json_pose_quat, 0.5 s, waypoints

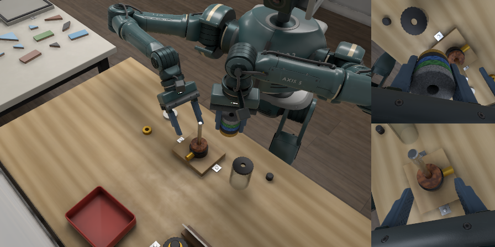R 392 -107 922, 25 56 -79, 91 -42 -1, 66. L 405 22 1012, 0 -1 -100, 39 -92 1, 49. Base. Camera 943 215 1639, -57 -35 -74, -53 85 1
{"right": {"position": [0.392, -0.107, 0.922], "rotation": [0.178, -0.799, -0.507, -0.269], "gripper": 0.066}, "left": {"position": [0.405, 0.022, 1.012], "rotation": [0.006, 0.980, 0.197, -0.002], "gripper": 0.049}, "base": [0.000, 0.000, 0.000]}

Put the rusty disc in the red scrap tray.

{"right": {"position": [0.402, -0.075, 0.886], "rotation": [0.172, -0.800, -0.510, -0.266]}, "left": {"position": [0.405, 0.104, 1.012], "rotation": [0.005, 0.980, 0.197, -0.004], "gripper": 0.043}, "base": [-0.001, 0.000, 0.000]}
